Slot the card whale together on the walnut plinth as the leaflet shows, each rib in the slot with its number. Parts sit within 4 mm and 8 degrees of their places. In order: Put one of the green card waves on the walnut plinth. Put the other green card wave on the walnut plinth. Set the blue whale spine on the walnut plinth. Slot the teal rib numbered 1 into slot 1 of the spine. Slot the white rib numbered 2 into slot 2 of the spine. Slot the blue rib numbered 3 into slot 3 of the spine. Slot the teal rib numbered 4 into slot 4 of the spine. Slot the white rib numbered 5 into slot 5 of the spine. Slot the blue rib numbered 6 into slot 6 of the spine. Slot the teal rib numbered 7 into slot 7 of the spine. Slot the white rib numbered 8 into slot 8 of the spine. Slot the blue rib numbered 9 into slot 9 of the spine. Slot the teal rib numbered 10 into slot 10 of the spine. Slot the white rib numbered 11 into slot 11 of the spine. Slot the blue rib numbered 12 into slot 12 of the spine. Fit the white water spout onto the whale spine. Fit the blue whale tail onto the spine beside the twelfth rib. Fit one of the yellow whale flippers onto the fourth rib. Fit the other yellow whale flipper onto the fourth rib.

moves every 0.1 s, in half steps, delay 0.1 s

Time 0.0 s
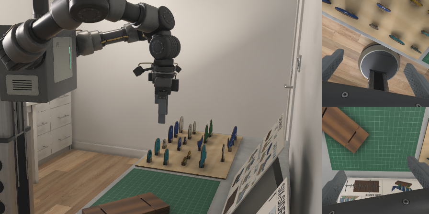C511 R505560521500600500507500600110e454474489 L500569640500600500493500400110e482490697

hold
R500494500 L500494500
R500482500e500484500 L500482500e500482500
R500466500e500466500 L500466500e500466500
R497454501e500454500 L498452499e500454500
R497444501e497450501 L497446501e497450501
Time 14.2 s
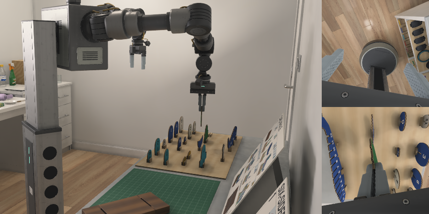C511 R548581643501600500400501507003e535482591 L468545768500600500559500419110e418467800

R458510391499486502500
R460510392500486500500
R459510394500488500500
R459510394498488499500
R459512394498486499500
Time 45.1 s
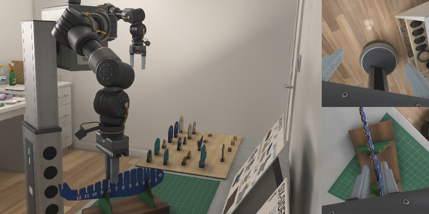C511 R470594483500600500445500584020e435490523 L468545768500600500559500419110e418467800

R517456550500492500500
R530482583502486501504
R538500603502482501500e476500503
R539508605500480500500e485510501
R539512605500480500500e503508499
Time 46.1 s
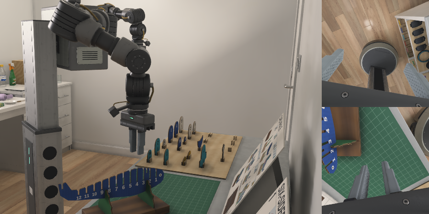C511 R487590529500600499425500566024e437489523 L468545768500600500559500419110e418467800

R537512605502482501500e564524498
R537510605502480501500
R539510605502480501500
R539512605500482500500
R539512605500482500500e615520523
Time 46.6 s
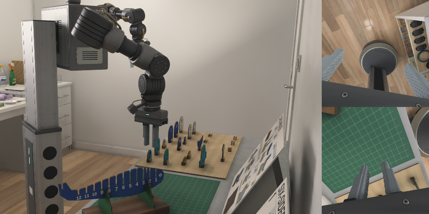C511 R497593557500600500414500552024e459494524 L468545768500600500559500419110e418467800

R537512605500482500500
R539510605502482501500
R539510605502482501500e643488559
R537518598500482500500e643486572
R530526588500484500500e622496578
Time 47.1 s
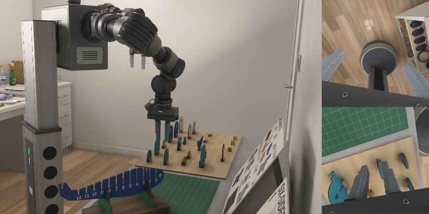C511 R507596584500600500407500537024e495494538 L468545768500600500559500419110e418467800

R518536554e576508557
R506536521502496501500
R498524499
R499508496
hold
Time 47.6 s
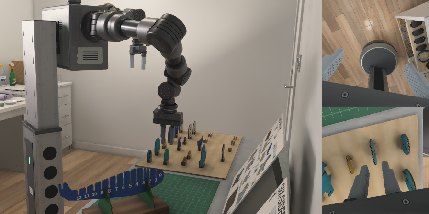C511 R511604594500600500405500531024e506495546 L468545768500600500559500419110e418467800

hold
hold
hold
R500516500
R500532500
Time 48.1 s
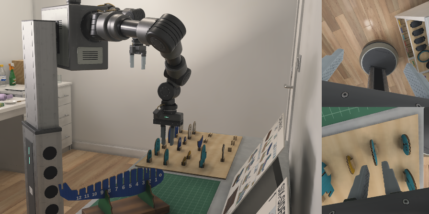C511 R511604594500600500405500531024e506496547 L468545768500600500559500419110e418467800

R502540501
R501538503e513518517
R499522502
hold
R500498500
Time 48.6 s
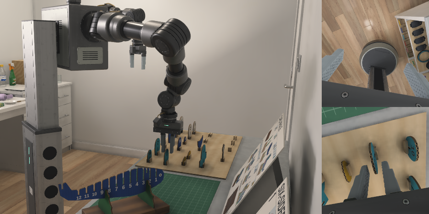C511 R511613594500600500405500531024e510499550 L468545768500600500559500419110e418467800

R500500500500500500476
hold
hold
hold
hold
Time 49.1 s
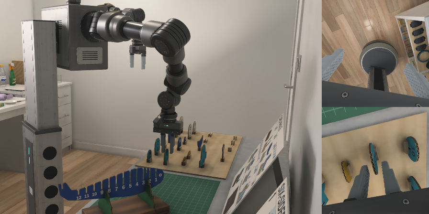C511 R511613594500600500405500531020e510499550 L468545768500600500559500419110e418467800

hold
hold
hold
hold
hold
R498482499
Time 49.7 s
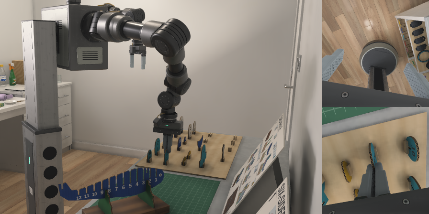C511 R511613594500600500405500531003e510499550 L468545768500600500559500419110e418467800

R499460497
R497436484500496500500
R494422467500490500500
R488432433500480500500
R485452405500472500500
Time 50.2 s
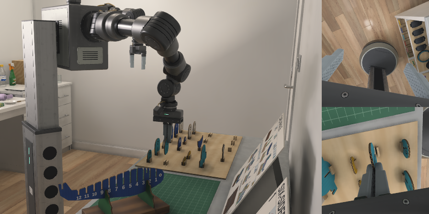C511 R510597587500600500403500524003e496492539 L468545768500600500559500419110e418467800

R482466389500468500500
R483472385498468499500
R485474386498468499500e393474461
R484472388500466500500
R484472389500466500500
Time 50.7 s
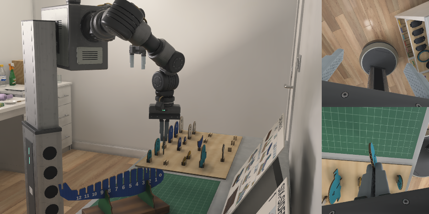C511 R506589558500600501400500495003e467484526 L468545768500600500559500419110e418467800

R482472387498466499500
R484474388498468499500
R484474388500468500500e449476496
R484474388500466500500
R484472389498466499500
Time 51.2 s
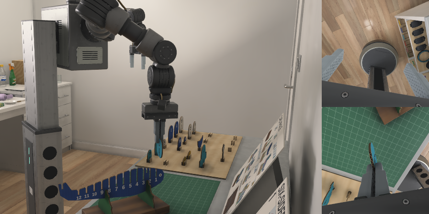C511 R501582528500600501406500465003e452477524 L468545768500600500559500419110e418467800

R484472389498466499500
R485478398498470499500
R490498429500478500500
R495516463500488500500
R500518487
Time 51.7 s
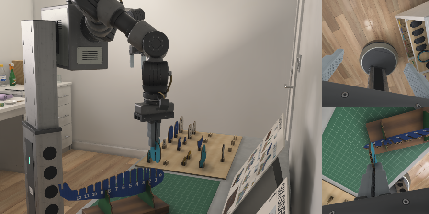C511 R498580506500600501416500445003e452473525 L468545768500600500559500419110e418467800

hold
hold
hold
hold
R501506503
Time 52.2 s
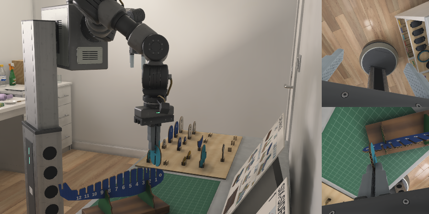C511 R498581506500600500417500445003e452473525 L468545768500600500559500419110e418467800

R501514503
R501520503
R499522502
R499532502e503526497
R500542500
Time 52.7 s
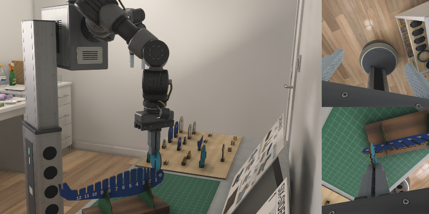C511 R498586506500600500417500445003e453477524 L468545768500600500559500419110e418467800

R502548501
R501548498
R500538500
R498526499
R499512502
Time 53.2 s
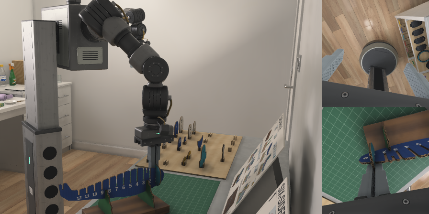C511 R498597506500600500417500445003e457484524 L468545768500600500559500419110e418467800

hold
hold
hold
R500500500500500500510
hold
hold
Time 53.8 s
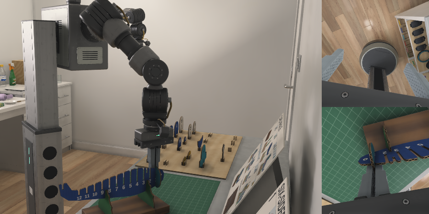C511 R498598506500600500417500445006e457485524 L468545768500600500559500419110e418467800

hold
hold
hold
R500482500
R501464504
R503456524500504500500
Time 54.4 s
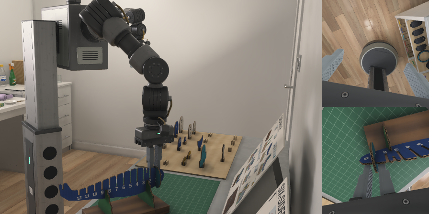C511 R499594506500600500417500445013e456482524 L468545768500600500559500419110e418467800

R510460547500508500511
R517474577500512500500e494494500
R525492603500514500500e506506500
R528502612500516500500e518514502
R528502612500516500500e530516504
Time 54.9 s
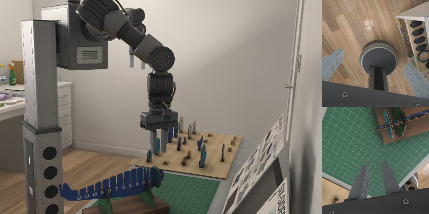C511 R503589528500600500411500454024e456480524 L468545768500600500559500419110e418467800

R528500614500516500500e544520506
R526500614502516501500
R526502614502516501500
R527502612502516501500
R528502614500516500500
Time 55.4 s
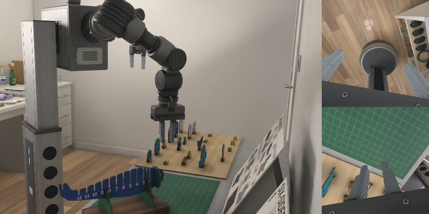C511 R510589557500600500405500468024e470485527 L468545768500600500559500419110e418467800

R528502614500516500500
R526502614502516501500
R526502614502516501500
R526500614500516500500
R528500612500516500500
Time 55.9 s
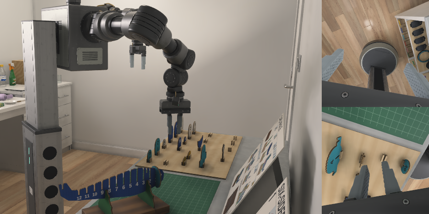C511 R518589588500600500402500482024e496491539 L468545768500600500559500419110e418467800

R528502614500518500500
R528502614500518500500e598520591
R528500614500516500500e591512595
R528500614500516500500
R526502614500516500500
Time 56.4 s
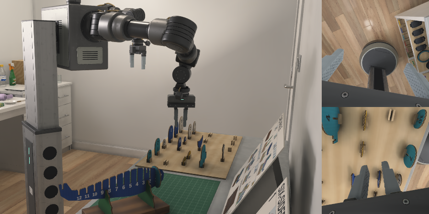C511 R525590618500600500400500497024e521496563 L468545768500600500559500419110e418467800

R526500614500516500500
R526500614502516501500
R527500612500516500500e547496612
R527500612500516500500e541488619
R528500614500516500500e532492616
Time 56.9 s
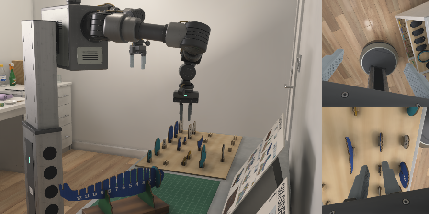C511 R532590648500600500401500512024e535497593 L468545768500600500559500419110e418467800

R527502612500516500500e521500608
R528500614501516498500
R527500612501516498500
R525504609502516501500
R522522593502514501500
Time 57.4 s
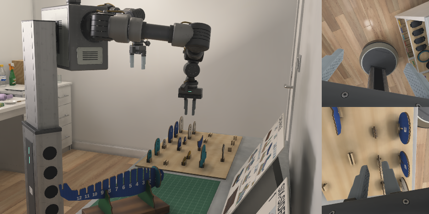C511 R539591678499600500404500527024e538498622 L468545768500600500559500419110e418467800

R517542571501510498500
R508550539
R503546511
R501528496
hold
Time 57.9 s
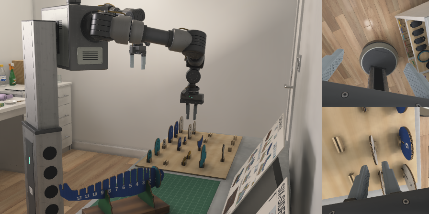C511 R542601687500600500405500531024e536505633 L468545768500600500559500419110e418467800

hold
R498500499
R500504500
R498516499
R499530497
